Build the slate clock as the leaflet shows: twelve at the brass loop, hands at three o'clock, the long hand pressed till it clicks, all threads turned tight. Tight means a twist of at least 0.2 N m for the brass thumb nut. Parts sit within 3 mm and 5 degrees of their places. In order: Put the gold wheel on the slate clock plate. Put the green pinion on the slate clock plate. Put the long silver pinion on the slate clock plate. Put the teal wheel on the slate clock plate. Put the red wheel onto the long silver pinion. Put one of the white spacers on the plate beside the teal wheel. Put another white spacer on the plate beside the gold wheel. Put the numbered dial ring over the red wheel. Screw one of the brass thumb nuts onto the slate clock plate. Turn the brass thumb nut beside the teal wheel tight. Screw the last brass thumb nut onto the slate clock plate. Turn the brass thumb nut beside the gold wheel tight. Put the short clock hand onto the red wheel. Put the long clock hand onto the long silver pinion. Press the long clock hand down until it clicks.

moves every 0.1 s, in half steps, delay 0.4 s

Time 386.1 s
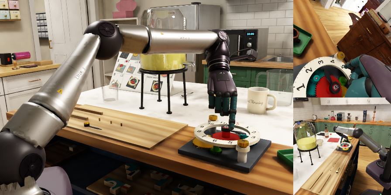C515 R553567437500600500495500400071t515488623i515604624m506543575r490540566l479539560e470510430

R488468504500494500500t500513500i500488500
R471464511501486502500t500513500i500489500
R443466524500474500500t500515500i500488500
R416474538500460500500t500514500i500488500
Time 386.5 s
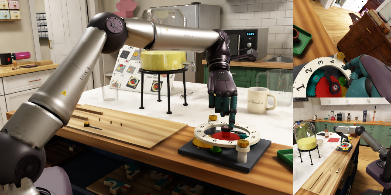C515 R553566437500600500495500400056t515498624i515596626m506543575r490540566l479539560e474505423

R395484548500452500500t500510500i500488500e405434474
R385492553500446500500t500499500i500498500m500500499
R382496555500444500500t500497500i500498500
R382498555500444500500t500498500i500498500
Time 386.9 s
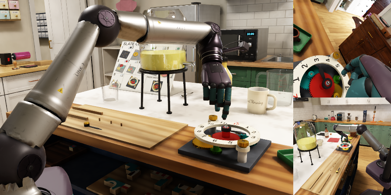C515 R547561440500600500505500400032t515516624i515581625m506543575r490540566l479539560e470501421

R380498556500444500500t500504499i500493499m500500499r500500499l500500499
R381498553500444500500t500505500i500496500m500500501r499500500l501500500
R379498555501442502500i500497500m500501500
R380498556501442502500t500499500i499500500m500500501r500500501l500500501
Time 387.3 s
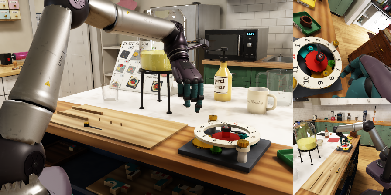C515 R528560449500600500536500407026t515518624i515575626m506543574r490540566l479539560e453490416

R380498556500444500500t500502500i500497500r501500500l499500500
R382500555500444500500t500501500i499500500l500500501
R382500555500444500500i500501500l501500500
R382500555501444502500i500501500r499500500l501500500
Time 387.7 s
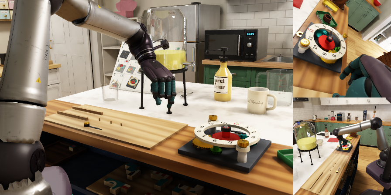C515 R507560459500600500565500424020t515523624i515570625m506544574r490540566l479539559e441483408

R382498555500444500500
R382498555500444500500
R379502555500444500500
R382506555501444502500
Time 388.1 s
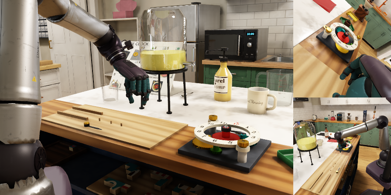C515 R487560469500600500587500450019t515523624i515570625m506543574r491540566l479539560e435480401

R382514555501444502500
R385522553500444500500
R395538548500450500500
R411554541501456502500
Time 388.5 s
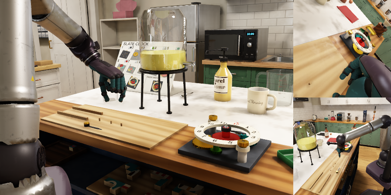C515 R466560478501600499598499481019t515523624i515570625m506543574r490540566l479539560e431478398

R437558528501470502500
R466552514501482502500
R483532504
hold
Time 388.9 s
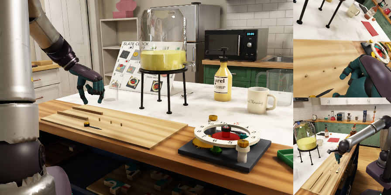C515 R447565488501600499599499513019t515523624i515570625m506543574r490540566l479539560e428479399

R499504498
R502500499
hold
hold
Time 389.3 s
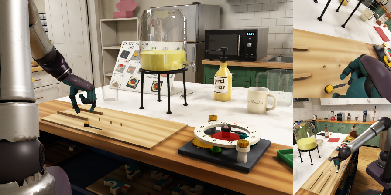C515 R441573491500600500597500524019t515523624i515570625m506543574r490540566l479539560e426480403

hold
hold
R502498499
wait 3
R502510499
R503524500
R503544500
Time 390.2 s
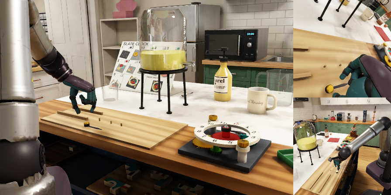C515 R441573491500600500597500524019t515523624i515570625m506543574r490540566l479539560e426481403

R500556500
R499552498
R500540497
R500522497
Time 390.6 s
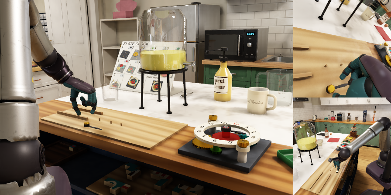C515 R441576491500600500597500524019t515523624i515570625m506543574r490540566l479539560e426481404

hold
hold
hold
Rt500505500i500495500
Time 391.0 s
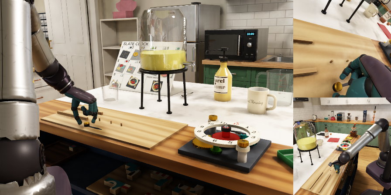C515 R441584491500600500597500524019t515523624i515570625m506543574r490540566l479539560e425483408

hold
Ri500495500
Rt500504500i500494500
Rt500504500
Rt500504500i500494500
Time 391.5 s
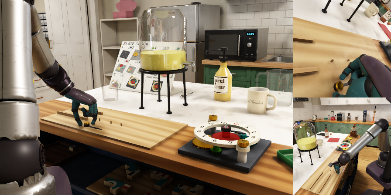C515 R441585491500600500597500524015t515526624i515568626m506543574r490540566l479539560e425483409

Rt500499500i500498500
Rt500503499i501495498m500500498r500500499l500500499
R500498497m500500497r500500497l500500497
R500488497t501507499i501495499m500500497
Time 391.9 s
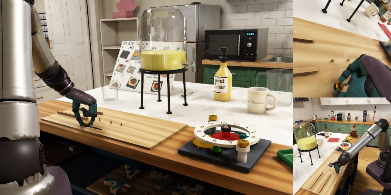C515 R441585491500600500597500524008t515530624i515563626m506543574r490540566l479539560e425483409

R500472497m500500497r500500497l501500497
R505444497500498500500m500500497r500501498l500501498
R511420492500494500500t500505499
R532402482500486500500
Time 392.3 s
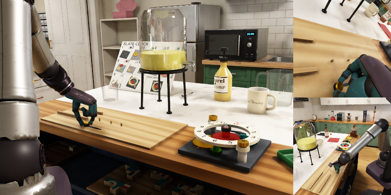C515 R441585491500600500597500524008t515529624i516561625m506543572r490540564l479539558e425483409

R553400472500478500500
R581414459500470500500
R600436448500462500500
R613462441500456500500
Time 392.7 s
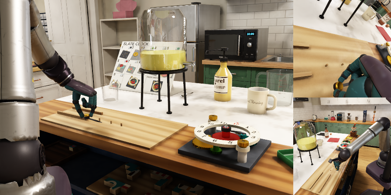C515 R442575491500600500597500526007t515531625i516561626m506544569r490541561l478540556e426481405

R618480438502454499500
R619490439502452499500
R619496439502452499500
R615498440500454500500
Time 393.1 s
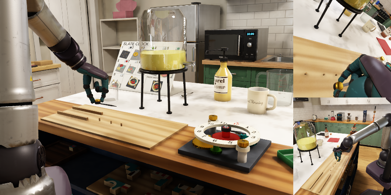C515 R456561484500600500590501544007t515531625i516561626m506543569r490541561l478540556e432476389

R611498442499456498500
R608496445500456497500
R604498445500458497500
R605498444502458499500
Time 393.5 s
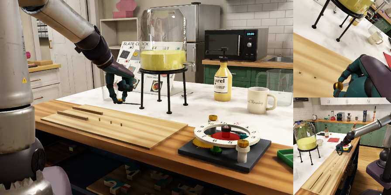C515 R477560474499600500574501567007t515531625i516561626m506543569r490541561l478540556e434474376

R610498444502456499500
R617496443502452499500
R620498441502450499500
R622498440502450499500
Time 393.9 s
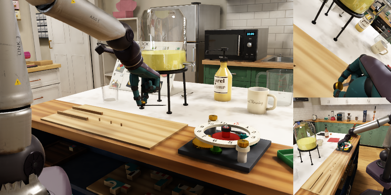C515 R495560465500600499555501583007t515531625i516561626m506543569r490541561l478540556e435474374

R621498438502450499500
R619498437502450499500
R619500437502450499500
R618504438502452499500
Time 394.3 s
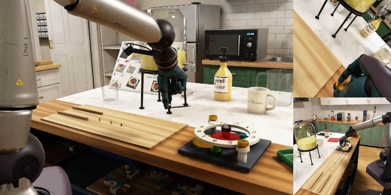C515 R515560455500600499531501595007t515531625i516561626m506543569r490541561l478540556e442475380

R612508440502454499500
R596514449500460500500
R566518462500472500500
R540520476500484500500
